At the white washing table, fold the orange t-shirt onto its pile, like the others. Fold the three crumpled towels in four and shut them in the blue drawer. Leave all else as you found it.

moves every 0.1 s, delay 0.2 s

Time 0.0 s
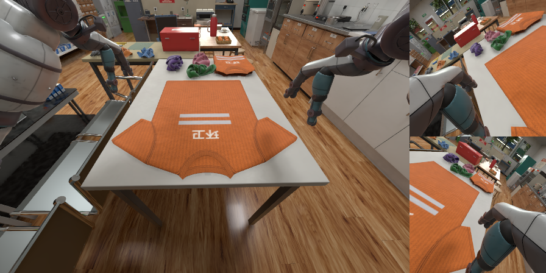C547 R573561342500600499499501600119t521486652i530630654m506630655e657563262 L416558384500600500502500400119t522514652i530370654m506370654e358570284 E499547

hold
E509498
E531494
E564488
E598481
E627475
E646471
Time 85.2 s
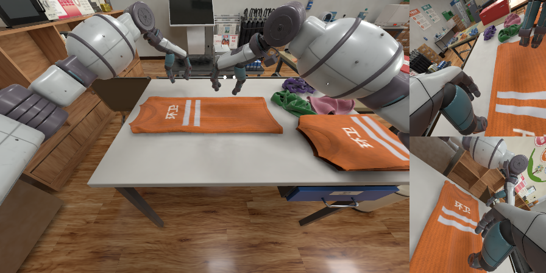C546 R519565380500597522408491537052t521522653i530594655m506594655e631552300 L467569420500600500418500442052t521478653i530405655m506405654e391550316 E500546

R496500480490498499500
R497500483491498499500
R498500486493498500500
R499500490495499500500
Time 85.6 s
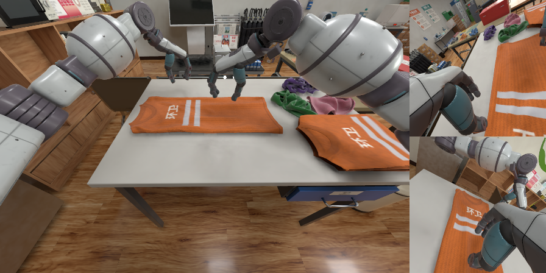C546 R518565370500600507406498535052t521522653i530594655m506594655e630552301 L467569420500600500418500442052t521478653i530405655m506405654e391550316 E500546

R500500494497500500500
R499499498498500500500
hold
hold
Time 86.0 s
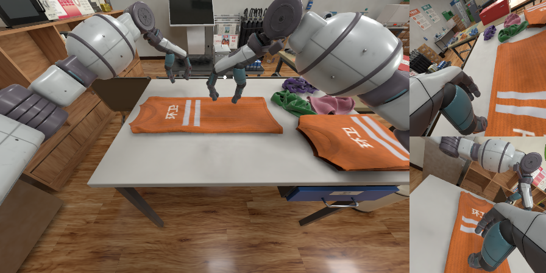C546 R517565365500600501406500534052t521522653i530594655m506594655e629552301 L467569420500600500418500442052t521478653i530405655m506405654e391550316 E500546

hold
R500501500 Lt500501500
R499502499500499500500t500499500i500501500m500501500 L504500500500502500500i500499500m500499500
R496503499500498500500 L508501499500504500500
R494504500500496500500 L514502499500506500500t500501500
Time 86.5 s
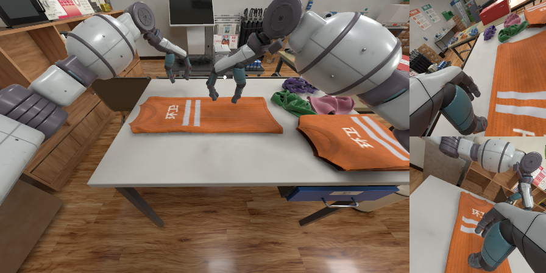C546 R517565366500600500406500534052t521522653i530594655m506594655e629552301 L467569420500600500418500442052t521478653i530405655m506405654e391550316 E500546

R491506500500495500500 L517503499500508500500
R489508499500494500500 L521504499500511500500
R488510499500494500500 L524505499500512500500
R489511499500493500500e492503506 L524507499500512500500
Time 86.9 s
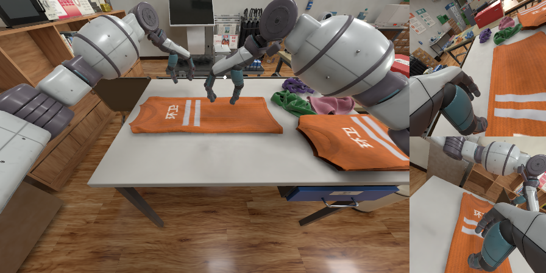C546 R515567365500600500404500530054t521521653i530595655m506595655e627553303 L472570420500600500414500449054t521479653i530405655m506404654e395551318 E500546

R489512499500493500500 L524509498500512500500
R489512499500493500500 L523510498500513500500
R488512499500493500500 L522510499500513500500
R489513500500493500500 L521510499500513500500
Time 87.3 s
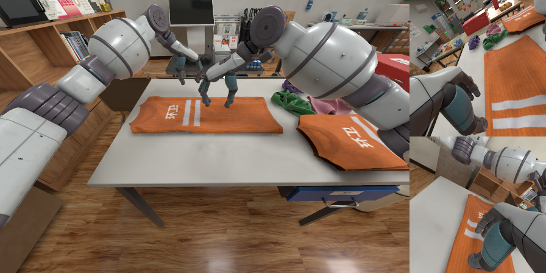C546 R510571365500600500402500520054t521521653i530595655m506595655e624555305 L481572420500600500407500464054t521479653i530405655m506404654e403551321 E500546

R490515500500493500500 L520511499500512500500e521499506
R490515500500494500500 L520512499500511500500e521499506
R490515500500495500500 L521513499500509500500e520500505
R490516500500495500500 L520516499500508500500
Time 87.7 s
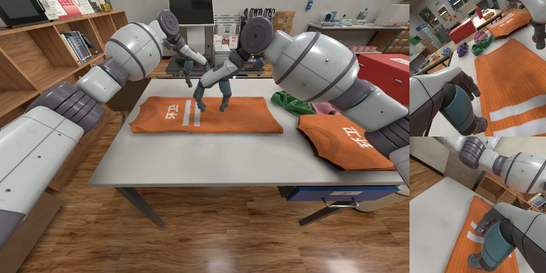C546 R505576365500600500401500510054t521521653i530595655m506595655e620558307 L490577419500600500402500482054t521479653i530405655m506404654e412552324 E500546

R490518500500495500500 L519518500500508500500
R493520500501495500500 L513520500500507500500
R496520501501496500500 L508520500500506500500
R499519500 L503519500
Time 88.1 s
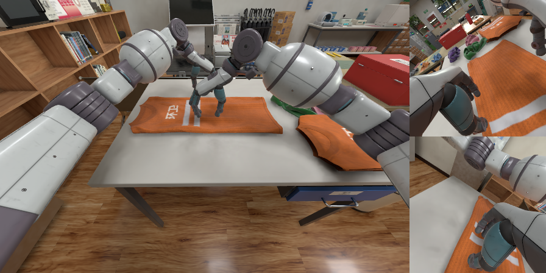C546 R501583365500600500400500503054t521521653i530595655m506595655e616562309 L498583419500600500400500494054t521479653i530405655m506404654e420553327 E500546

R499518500 L501516500
R500515500 L500513500
R500511500 L500510500
hold
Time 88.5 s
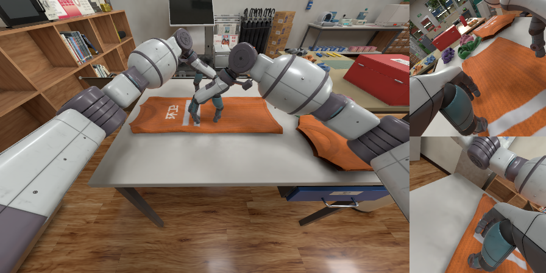C546 R500591365500600500400500499054t521521653i530595655m506595655e615566308 L500591419500600500400500500054t521479653i530405655m506404654e424556327 E500546

R500502500
hold
hold
hold
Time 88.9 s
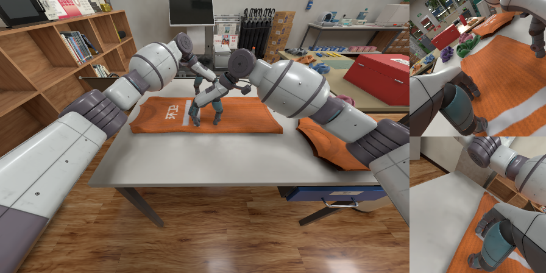C546 R500594365500600500400500500054t521521653i530595655m506595655e616567307 L500593419500600500400500500054t521479653i530405655m506404654e424558326 E500546

R500501500 L500501500
R500502500 L500503500
R500503500 L500504500
R500504500 L500504500
R500504500 L500504500
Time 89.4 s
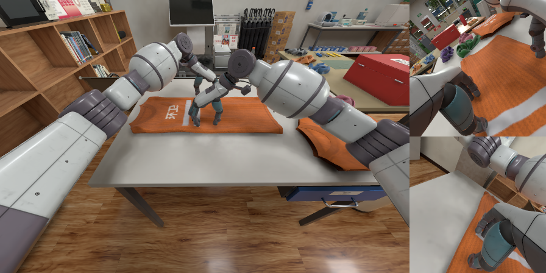C546 R500594365500600500400500500054t521521653i530595655m506595655e616568307 L500594419500600500400500499054t521479653i530405655m506404654e424558326 E500546

R500504500 L500504500
R500504500 L500504500
R500504500 L500504500
R500504500 L500504500
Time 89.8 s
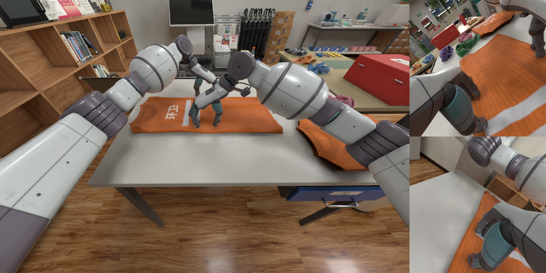C546 R500596365500600500400500500054t521521653i530595655m506595655e616568307 L500595419500600500400500499054t521479653i530405655m506404654e424559326 E500546

R500504500 L500504500
R500504500 L500504500
R500504500 L500505500
R500504500 L500505500
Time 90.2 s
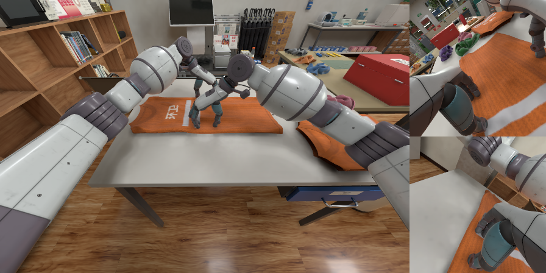C546 R500598365500600500400500500054t521521653i530595655m506595655e616569307 L500597419500600500400500499054t521479653i530405655m506404654e424560326 E500546

R500505500 L500505500
R500505500m500501500 L500505500
Ri500501500
hold
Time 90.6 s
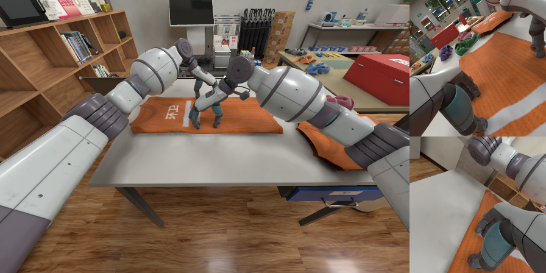C546 R500599365500600501400500500054t521521653i530595655m506595655e616570307 L500598419500600500400500499054t521479653i530405655m506405654e424561326 E500546

L499505500
hold
Li501499500m500499501
hold
Lt501500501
hold
Rm500501500
hold
Rt500502500i500499500m500499500 Lt501498500i500501500m500502500
Rt500505500i500496500m500496500 Lt501494499i500505500m500505500
Lm500505500
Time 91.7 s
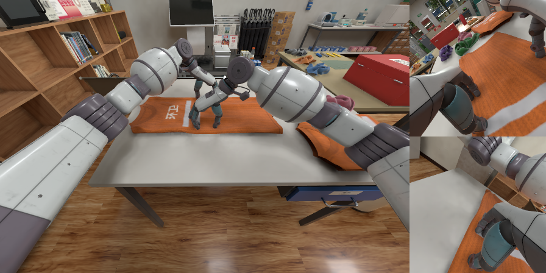C546 R500599365500600501400500500054t521521653i530595654m506595654e616570307 L500598419500600500400500499054t521479654i530404654m506405655e424561326 E500546

Rt500505500i500495500m500496500 Li500505500m500505500
Rt500505500i500495500m500496500 Lt500496500i500504500m500505500
Rm500496500 L500506501i500504500m500505500
Rt501505500i500495500m500496500 Lt500496500i500504500m500505500
